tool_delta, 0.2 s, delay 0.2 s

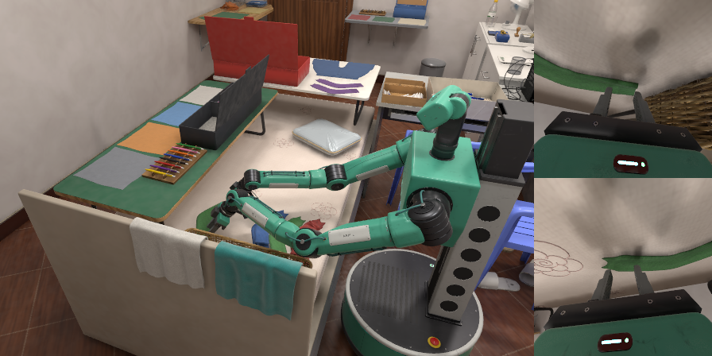R -174 1110 1406, -53 80 29, -48 -1 -88, 40. L -244 1111 1208, -60 80 -4, 7 0 -100, 40. Base. Camera 1150, 0 57 82, 100 0 0

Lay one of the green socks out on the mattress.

R497504523500499500500 L496494522500500500500 B500500500
